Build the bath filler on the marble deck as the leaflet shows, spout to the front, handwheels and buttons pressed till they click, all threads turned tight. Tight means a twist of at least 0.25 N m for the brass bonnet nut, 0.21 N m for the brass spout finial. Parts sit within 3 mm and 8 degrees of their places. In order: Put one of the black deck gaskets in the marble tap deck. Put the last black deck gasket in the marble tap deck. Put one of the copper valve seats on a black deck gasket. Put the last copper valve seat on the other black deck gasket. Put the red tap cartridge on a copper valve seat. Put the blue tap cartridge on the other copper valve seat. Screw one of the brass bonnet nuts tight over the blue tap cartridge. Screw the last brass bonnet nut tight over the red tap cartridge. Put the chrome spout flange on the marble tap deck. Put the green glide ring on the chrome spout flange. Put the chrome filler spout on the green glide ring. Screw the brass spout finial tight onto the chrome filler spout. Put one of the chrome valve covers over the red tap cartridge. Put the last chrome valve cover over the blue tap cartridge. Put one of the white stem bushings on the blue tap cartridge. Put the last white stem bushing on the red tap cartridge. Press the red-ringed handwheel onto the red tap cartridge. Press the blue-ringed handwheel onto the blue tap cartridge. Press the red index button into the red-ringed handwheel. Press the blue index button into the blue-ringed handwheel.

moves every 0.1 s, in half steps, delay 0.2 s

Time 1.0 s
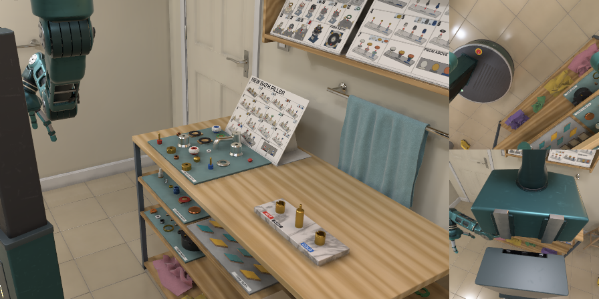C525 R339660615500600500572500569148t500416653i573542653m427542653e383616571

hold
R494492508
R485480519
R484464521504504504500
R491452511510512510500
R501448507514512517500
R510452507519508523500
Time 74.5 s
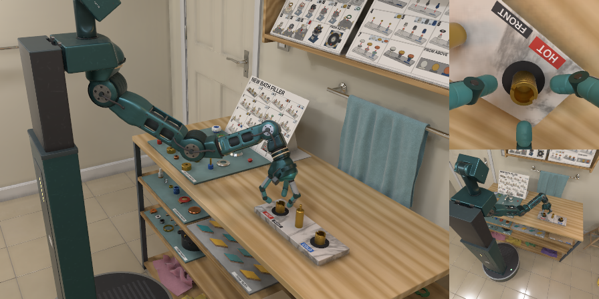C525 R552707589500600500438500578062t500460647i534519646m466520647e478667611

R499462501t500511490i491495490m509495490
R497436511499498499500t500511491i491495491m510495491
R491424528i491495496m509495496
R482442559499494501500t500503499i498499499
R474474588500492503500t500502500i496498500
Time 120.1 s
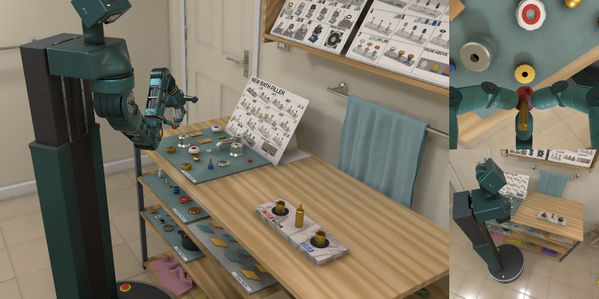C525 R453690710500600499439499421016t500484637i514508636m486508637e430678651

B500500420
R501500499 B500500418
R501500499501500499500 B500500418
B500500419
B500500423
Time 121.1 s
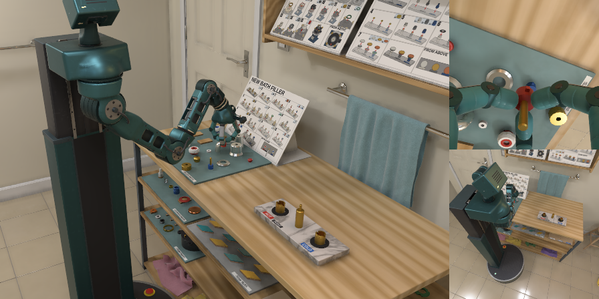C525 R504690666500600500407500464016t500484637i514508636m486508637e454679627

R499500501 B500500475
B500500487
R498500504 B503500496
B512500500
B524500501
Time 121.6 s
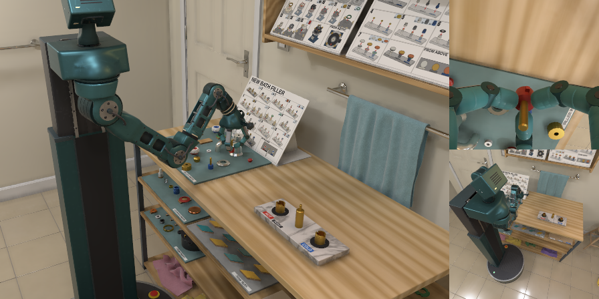C525 R510690655500600500404500474016t500484637i514508636m486508637e458679620

B535500500
B546500500
B555500500
B562500499
B566500499
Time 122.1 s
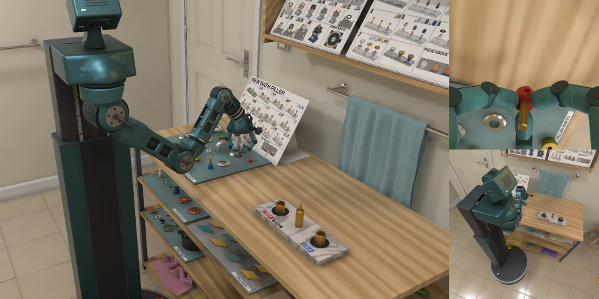C525 R519690642500600500404500474016t500484637i514508636m486508637e465679609

B569500499
B569500499
B567500499
B563500499
B557500499
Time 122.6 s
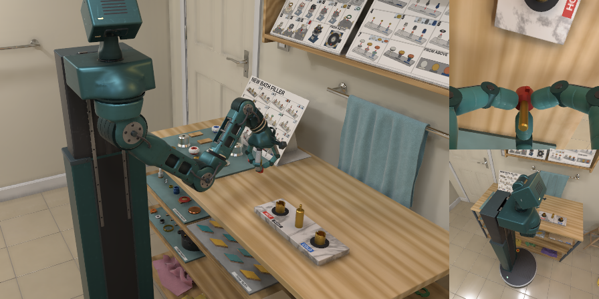C525 R537690612500600500403500474016t500484637i514508636m486508637e482679580

B548500499
B538500499
B527500500
B514500500
hold
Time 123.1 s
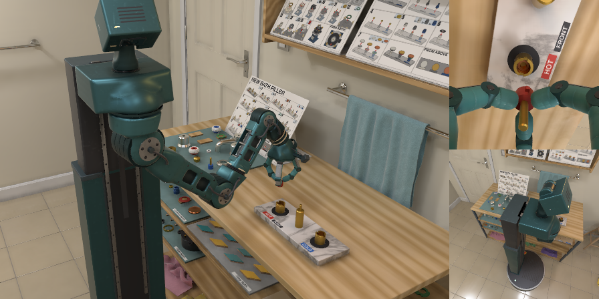C525 R551690589500600500403500474016t500484637i514508636m486508637e497679556

hold
hold
hold
hold
hold
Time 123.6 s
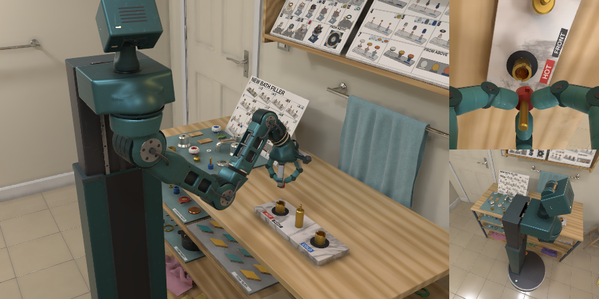C525 R551690588500600500403500474016t500484637i514508636m486508637e499679553

hold
hold
R499510501
R500524503
R501538504
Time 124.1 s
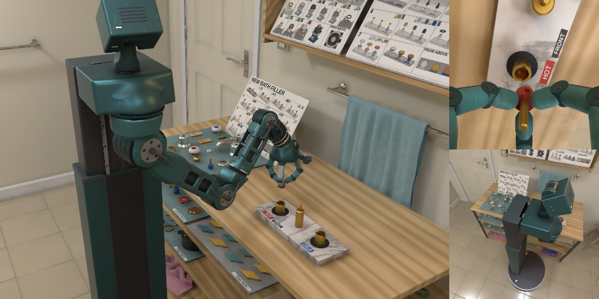C525 R552690588500600500403500474016t500484637i514508636m486508637e499679553

R501544507500498500500i485492489m516492488
R500536506
R500522503
R501508501
R500504500
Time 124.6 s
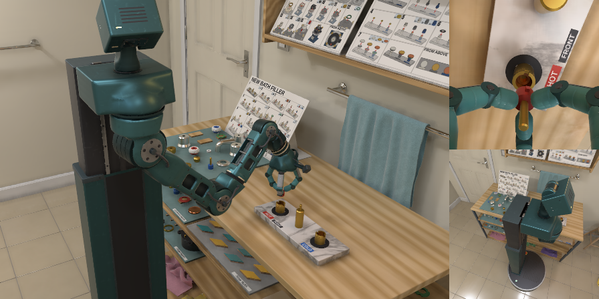C525 R552699589500600500404500473016t500484637i514508636m486508637e496682551

hold
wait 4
R499500499
hold
hold
hold
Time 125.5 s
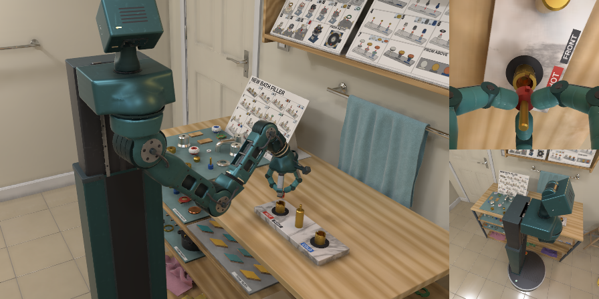C525 R552700589500600500404500473016t500484637i514508636m486508637e495683551

R499512501500498500500
R499524501500496500500
R497530500
R499526499i485492489m516492488
R500524500i485492489m516492488
R500520500i485492489m516492488
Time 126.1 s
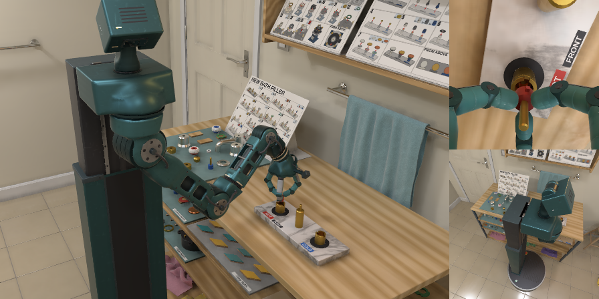C525 R551705590500600500404500472016t500484637i514508636m486508637e494685549

R500518500i485492489m516492488
R500514500i485492489m516492488
Ri485492489m516492488
R499502499i485492489m516493488
Ri485492489m516493488
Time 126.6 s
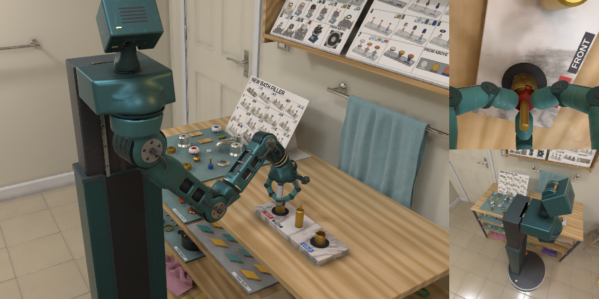C525 R552709590500600500404500472016t500484636i515508637m486508637e492686548

Ri485492489m516493488
Rt500510493i488494492m512494491
R500500500t500503498i496498498m504498498
Rt500499500i501500500m499500500
R500498500t500498500i501501500m499501500
Rt500497500i502501500m498501500
R500498500t500496500i504502500m496502500
Rt500495500i504502500m495503500
hold
Rm498501500
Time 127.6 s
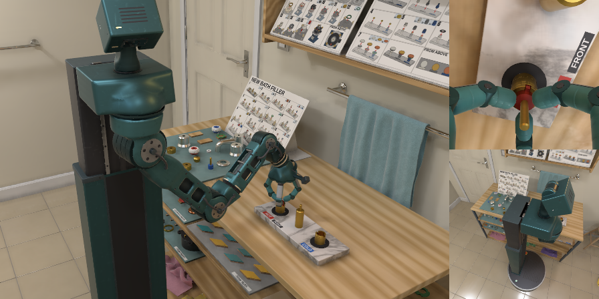C525 R552709590500600500404500472021t500481636i516509637m484509637e492686548

R500498500t500498500i502501500m499501500
R500488500m499501500
R500472500
R499452499500504500500
R497436500500506500500
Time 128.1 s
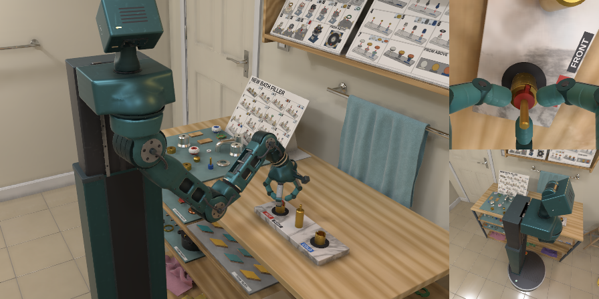C525 R552708590500600500404500472030t500477636i520512637m480511637e493686548

R486432502
R477440502500502500500
R476462501
R482480501
hold
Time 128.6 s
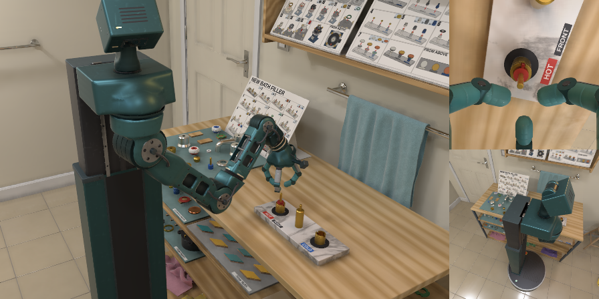C525 R549693590501600500403501475031t500476636i520512637m479512637e496681553

R497498500
hold
hold
B497500500
B489500500
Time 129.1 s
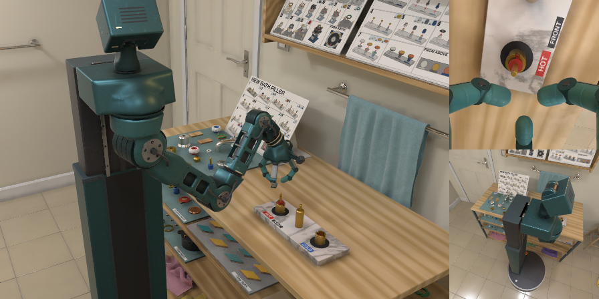C525 R547691590500600500403500475031t500476636i520512637m479512637e496681554

B476500500
B463500500
B452500500
B444500500
B437500500
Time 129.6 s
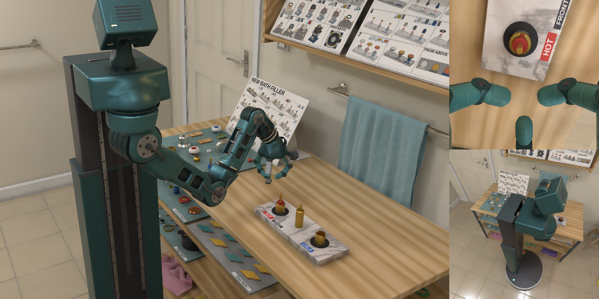C525 R541691599500600500403500475031t500476636i520512637m479512637e491681561

B433500500
B433500500
B435500500
B438500500
B446500500
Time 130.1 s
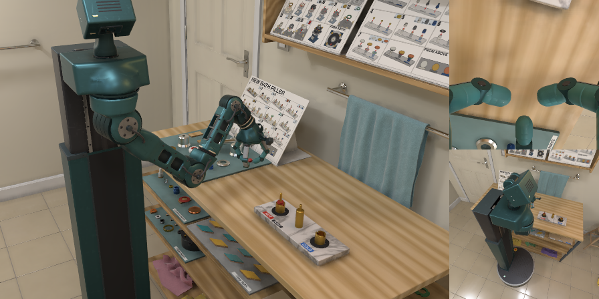C525 R524691628500600500403500475031t500476636i520512637m479512637e475681589

B455500500
B466500500
B479500500
B491500502
B499500511
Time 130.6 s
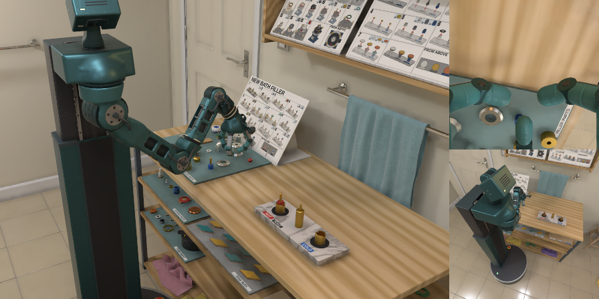C525 R511691648501600500403500475031t500476636i520512637m479512637e461681611

B501500528
R500500500 B501500547
B500500560
R497500506 B500500564
B500500562
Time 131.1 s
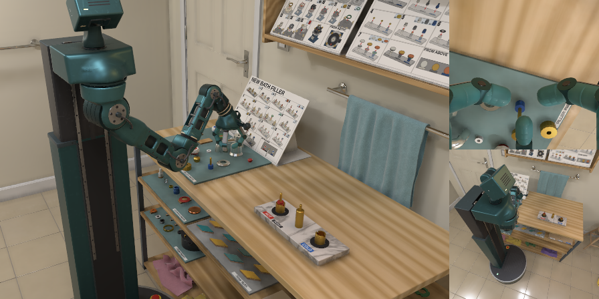C525 R505691658500600500406500466031t500476636i520512637m479512637e458681617

B500500552
B500500537
B500500517
hold
R502500496
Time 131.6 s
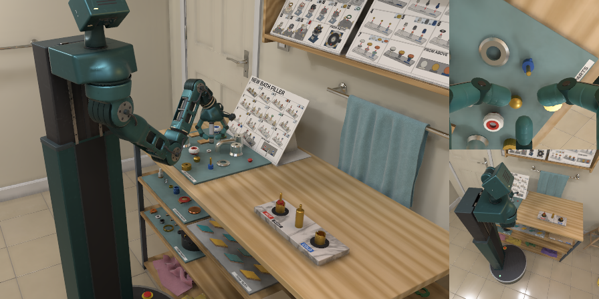C525 R490691676500600500414500449031t500476636i520512637m479512637e451680627

hold
hold
hold
hold
R497514500
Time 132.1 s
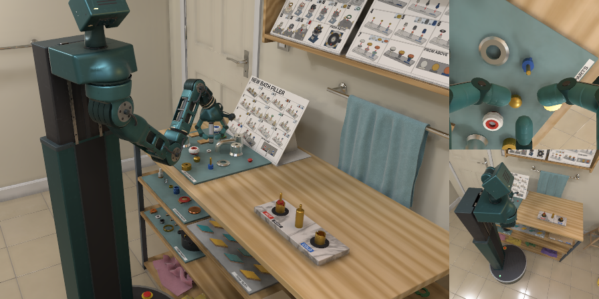C525 R491691675500600500414500449031t500476636i520512637m479512637e451681627

R493530498500502500500
R489552497500504500500
R487560498500504500500
R490552498
R493532498500502500500
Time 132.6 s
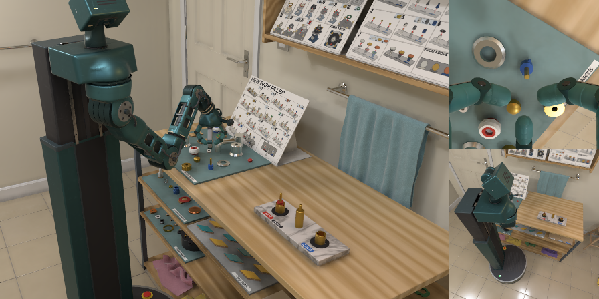C525 R489699675500600500413500451031t500476636i520512637m479512637e449684624

R497514500
hold
hold
hold
R503502497500512500500
R507506496500526500500
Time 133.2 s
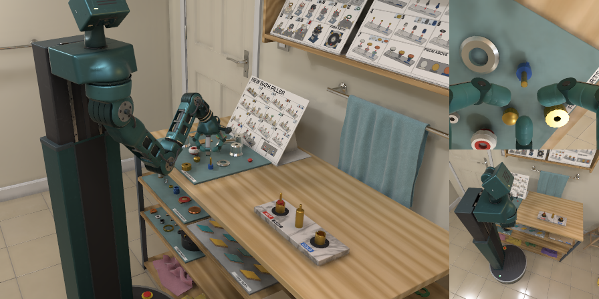C525 R488704675500600500412500452031t500476636i520512637m479512637e446687621

R509512495500532500500
R507518496500530500500
R506534497500522500500
R503548497500514500500
R501548499
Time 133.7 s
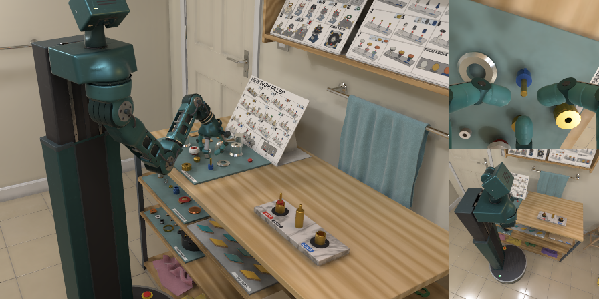C525 R490708674500600500404500472031t500476636i520512637m479512637e446687622

R500540500500502500500
R500526500
R500518500
hold
R500504500
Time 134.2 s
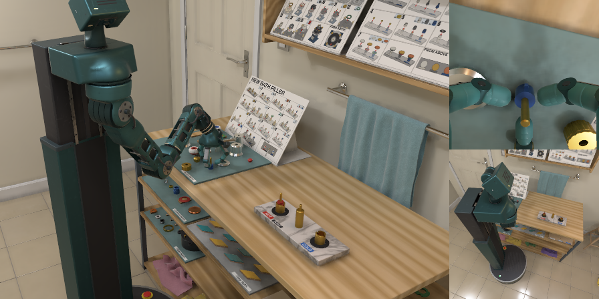C525 R490717674500600500403500476031t500476636i520512637m479512637e444690619

hold
Rt500506500i495497500m505497500
Rt500512500i490494500m510494500
Rt500502499i498499498m502499498
Rt500505497i493496495m507496495
Rt500501498i497498497m503498497
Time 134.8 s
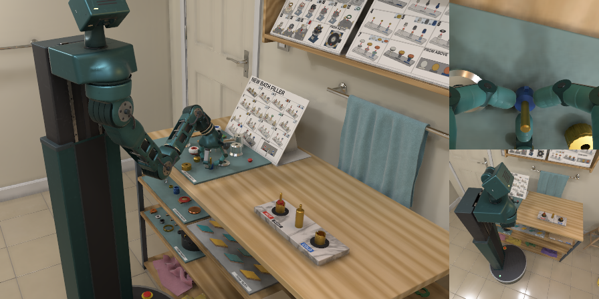C525 R490718674500600500403500476018t500484637i515509637m485509637e444690618

Rt500503499i496498499m504498499
Ri496498498m504498498
Rt500504498i495497497m505497497
Ri494497496
Rt500505497m506496496
Ri493496496m507496496
Rt500506496i492496495m508496495
Ri492495494
R499496499t500507496i491495494m509495494
R499484499
R500466500t500508495i490494493m510494493
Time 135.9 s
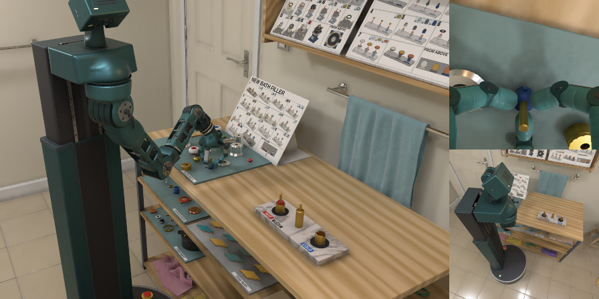C525 R490718674500600500403500476016t500483636i514508635m486508635e444690618

R501446501i489494492m511494492
R500430500
R500418500500498500500t500509494i488493491m512493491
R501418499
R504424499500498500500t500510493i487492490m513492490
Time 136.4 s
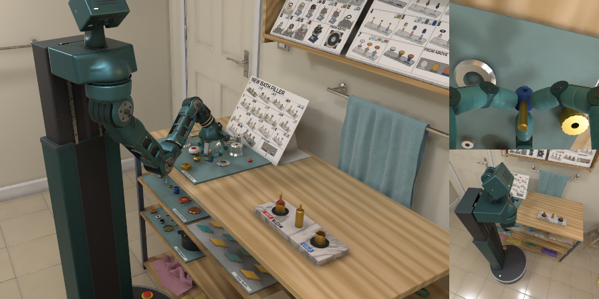C525 R490708674500600500403500476016t500483636i514508635m486508635e446687622

R506440497
R506460497
R506480497
hold
hold
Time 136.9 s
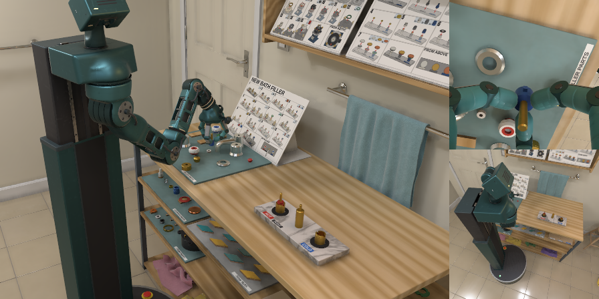C525 R491691673500600501403500475016t500483636i514508635m486508635e450680628

hold
hold
B500500499
B500500490
B500500473
R501500499 B500500454
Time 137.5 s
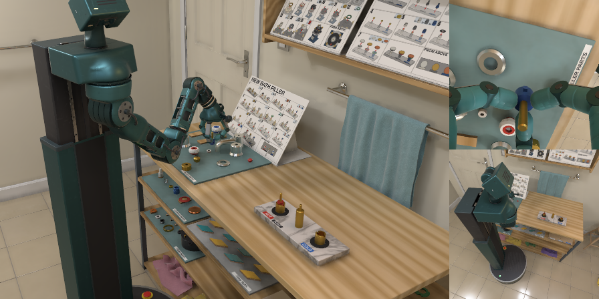C525 R491690673500600500403500475016t500483636i514508635m486508635e451679628

B500500441
B500500436
R500498497 B500500439
B500500450
B500500466
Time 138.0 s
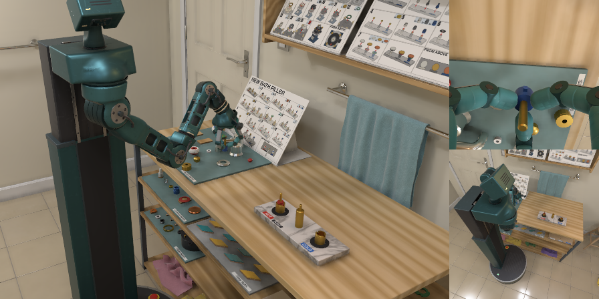C525 R505690656500600500400500493016t500483636i514508635m486508635e457679621

R500500503
R498500504 B505500498
B514500502
B524500501
B533500501
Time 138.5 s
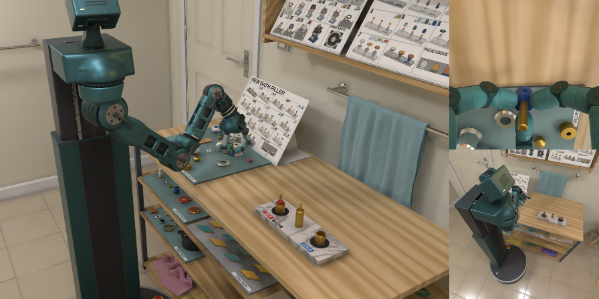C525 R511690647500600500400500501016t500483636i514508635m486508635e460679614

B542500500
B550500500
B556500500
B562500500
B567500500
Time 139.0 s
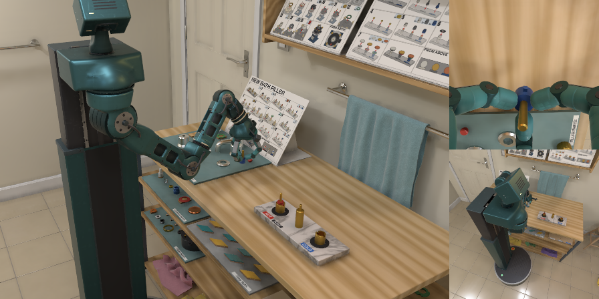C525 R522690630500600500400500501016t500483636i514508635m486508635e469679599

B571500500
B573500500
B574500500
B573500500
B571500500
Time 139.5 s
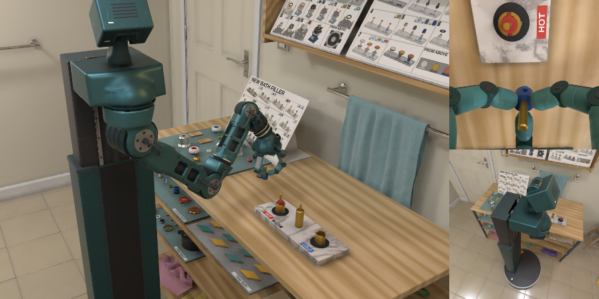C525 R540690599500600500400500501016t500483636i514508635m486508635e488679570

B568500500
B563500500
B558500500
B552500500
B544500500
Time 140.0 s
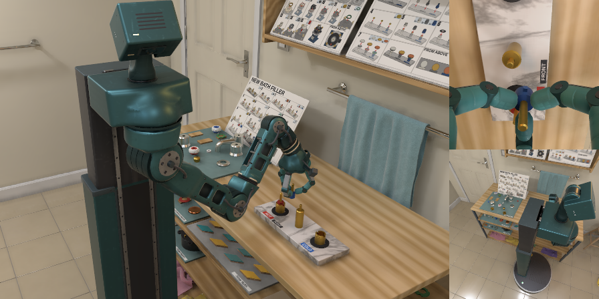C525 R559690569500600500400500501016t500483636i514508635m486508635e507679539

B536500500
B527500500
B518500500
hold
hold
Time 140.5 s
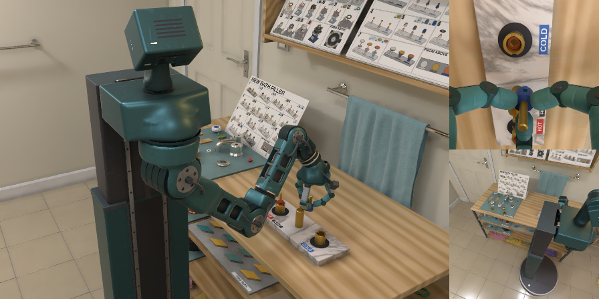C525 R569690552500600501400500501016t500483636i514508635m486508635e518679521

hold
R513500490499492499500 B501500500
R530504477500484500500
R539526468500480500500
R536546471500482500500
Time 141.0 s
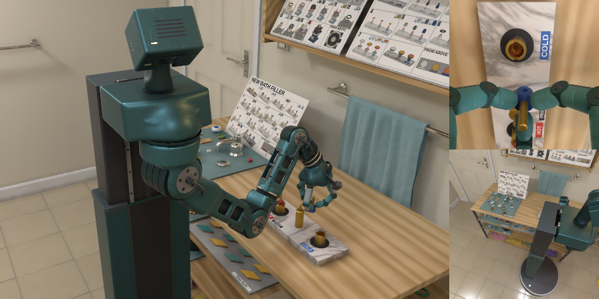C525 R571690551501600500400501497016t500483636i514508635m486508635e520679519

R520548484500488500500
R506536494
R500518500
R500508500
R500500500
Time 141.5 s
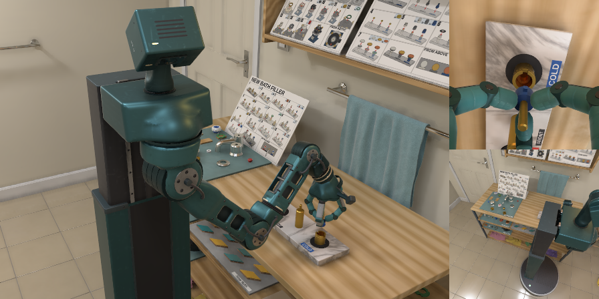C525 R577700546500600500401500486016t500483636i514508635m486508635e520683512

hold
hold
hold
R500512500
R500524500
R499530499
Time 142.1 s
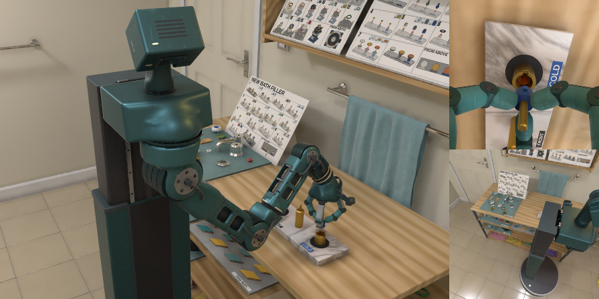C525 R578700546500600500401500486016t500483636i514508635m486508635e520684511

R499528499
R500524500
R500520500
R500518500
R500516500
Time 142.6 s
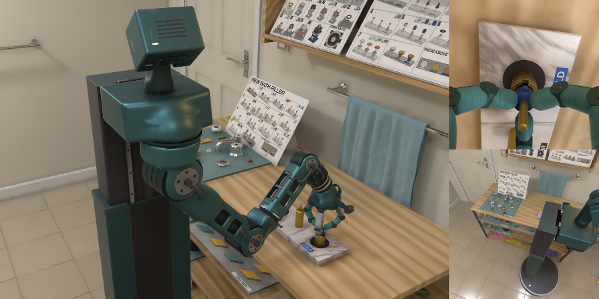C525 R578707546500600500401500487016t500483636i514508635m486508635e518686509

Rt500511492
hold
hold
Rt500506496i493496495m507496495
R500500500t500500501i499500500m501500500
Rt500499500i501500500m499500500
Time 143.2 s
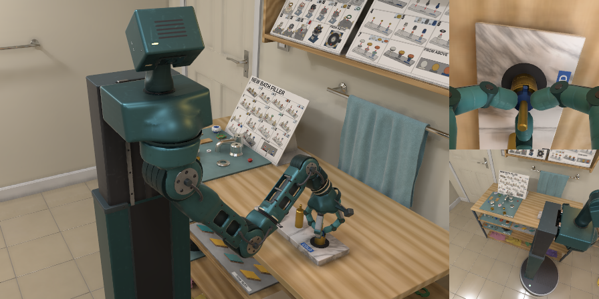C525 R578709546500600500401500487016t500483636i514508635m486508635e517687509

Rt500498500i502501500m498501500
R500500500t500497500i503501500m497501500
Rt500494500i505503500m495503500
Ri504502501m496502501
Rt500497500
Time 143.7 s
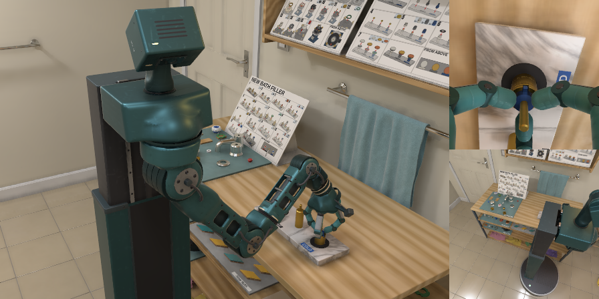C525 R578709546500600500401500486020t500481636i516509635m484509635e517687509

R500496500t500498500i502501501m498501501
R500488500500502500500t500494500i506504500m493504500
R500474500t500491501i509505500m491505500
R500454500500504500500t500492500
R499438501500508500500t500496500
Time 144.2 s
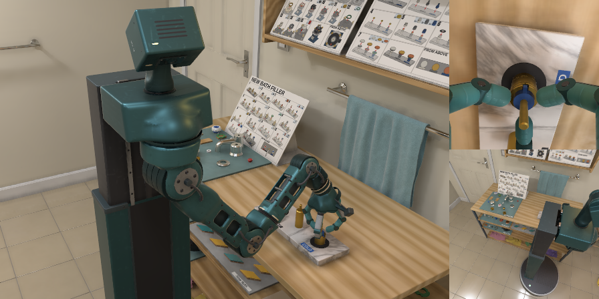C525 R578708546500600500401500487032t500475636i521512636m479512636e517687509

R496434504500508500500
R496440507
R496458507500502500500
R497476506
R497490503
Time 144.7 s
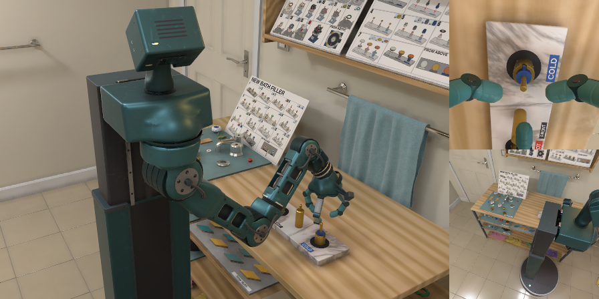C525 R577694547500600500400500492048t500468636i528516636m472516636e522681514

hold
hold
hold
B497500500
B488500500
